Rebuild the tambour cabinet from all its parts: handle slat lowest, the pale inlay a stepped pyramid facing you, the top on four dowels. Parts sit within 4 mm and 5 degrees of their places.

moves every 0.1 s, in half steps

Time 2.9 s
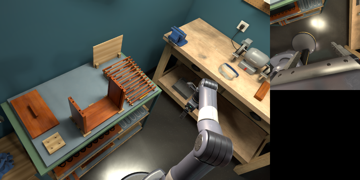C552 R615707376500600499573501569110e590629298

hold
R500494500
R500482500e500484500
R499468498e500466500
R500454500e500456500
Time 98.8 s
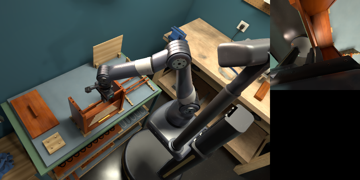C552 R499719390503600502434500575008e569616387

R504534503
R503542501
R503558501498500501500
R503570501
R503564501
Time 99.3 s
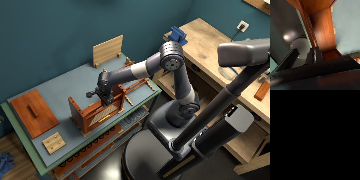C552 R499733390501600501434500575008e562620388

R503550501
R503534501
R503522501
R503510501
hold
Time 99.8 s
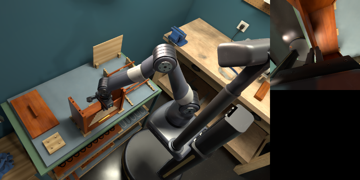C552 R499743390501600500434500575008e557624388

hold
R503498501500500500510
hold
hold
hold
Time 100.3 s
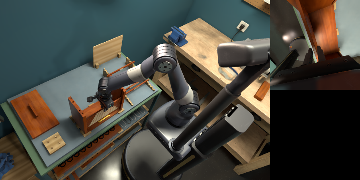C552 R499742390501600500434500575018e558624388

R500494500
R500474500
R503446501
R508418507
R512402516
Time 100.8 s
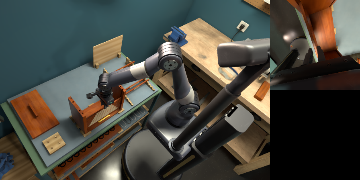C552 R499732391501600500434500575018e564619388

R525404534
R537414555
R548440572
R556460584500500500500
R561480591
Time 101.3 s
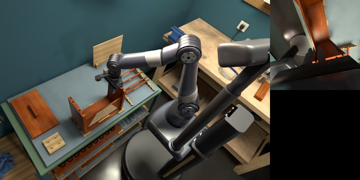C552 R510713406500600500434500575018e581611392

R562492592
R563498594
R563500594
R563502594
R562508592
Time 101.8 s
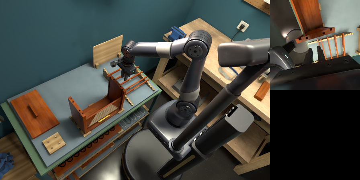C552 R527712431500600499434500575018e590608398

R562518592
R560530589
R555548582
R551564575
R545578563
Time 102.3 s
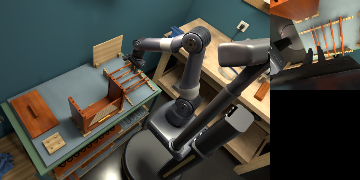C552 R542722453500600499434501575018e589610409

R538590551
R527600538
R522606527
R517608516
R511602508
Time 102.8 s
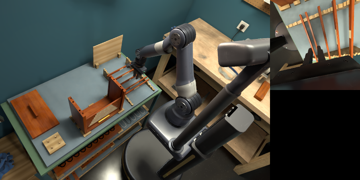C552 R549748463500600499434501575018e580621426

R507582505
R506554504
R503528501
hold
hold
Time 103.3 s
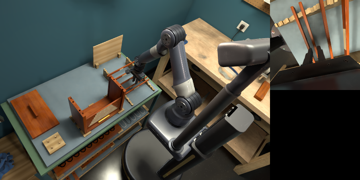C552 R550762464500600500434500575018e574629434

R502498499
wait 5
R501514497
R501530497
R500536500
R500530500
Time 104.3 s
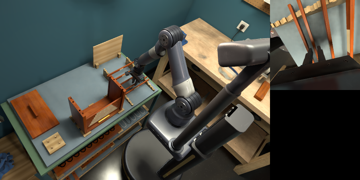C552 R550767463500600500434501575018e572632436

R502516499
hold
hold
R502498499500500500482
hold
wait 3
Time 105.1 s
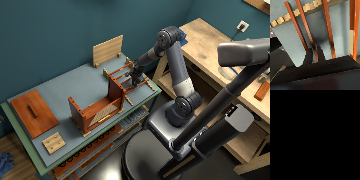C552 R550769463500600500434500575018e571633438

R502500499
hold
hold
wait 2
R502478499
R502454499
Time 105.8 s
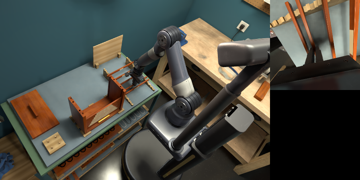C552 R550768463500600500433501575008e571632437

R503436496
R505428491
R507414486
R507402483
R508396480
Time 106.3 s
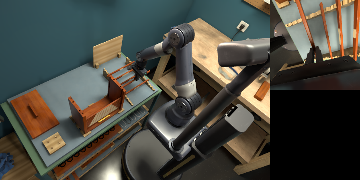C552 R551746461500600500434500575008e582619424

R508396480
R503398474
R495400467
R484408457
R471418445
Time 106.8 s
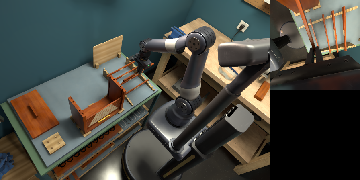C552 R550720453500600500434500575008e595608405

R458434431
R449454425
R440472420
R436488417500500500500
R433498417
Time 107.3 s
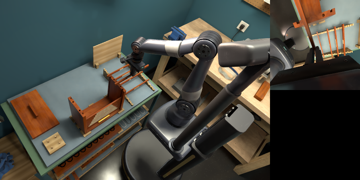C552 R535708432501600501434500575008e597606396

R432504417499500498500
R432506417
R433508419
R433508419
R432508417500500500500
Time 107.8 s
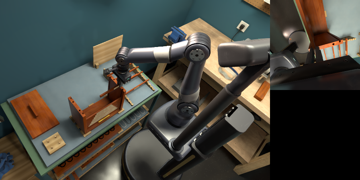C552 R517709411502600501434501575008e586609393

R434508418
R440510425
R449512440
R464514457
R477516471500500500500
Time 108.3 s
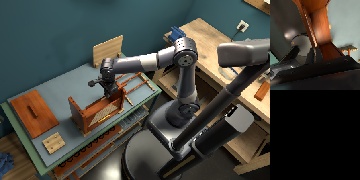C552 R502712393503600502434501575008e574613388

R484518481
R492512488
R498504496
hold
hold
hold
